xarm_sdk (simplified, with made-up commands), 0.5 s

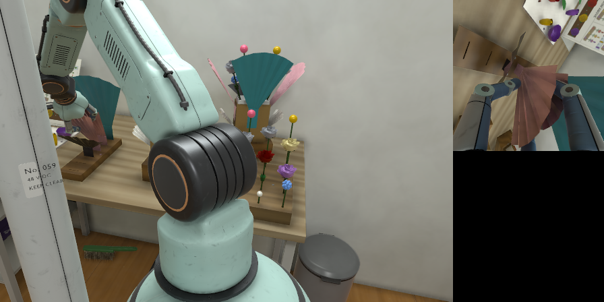R 675 34 120, 57 -28 -77, 55 -57 61, 30, tips 0 -23 146, 20 12 147, -20 12 147. Base. Camera -376 212 570, 71 -51 -47, -55 -83 7
arm.set_servo_cartesian([674.7, 33.9, 120.4, 141.8, -9.9, 51.6])
arm.set_gripper_position(181)
arm.move_thumb(0.0, -23.3, 146.4)
arm.move_index(19.8, 11.6, 146.7)
arm.move_middle(-20.0, 11.5, 147.0)
base.move(0.0, 0.0, 0.0)

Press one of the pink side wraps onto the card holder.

arm.set_servo_cartesian([674.2, 33.7, 120.6, 141.8, -10.0, 51.6])
arm.set_gripper_position(101)
arm.move_thumb(0.0, -16.5, 146.4)
arm.move_index(13.3, 7.5, 146.8)
arm.move_middle(-12.6, 7.4, 146.1)
base.move(0.3, 0.0, 0.0)
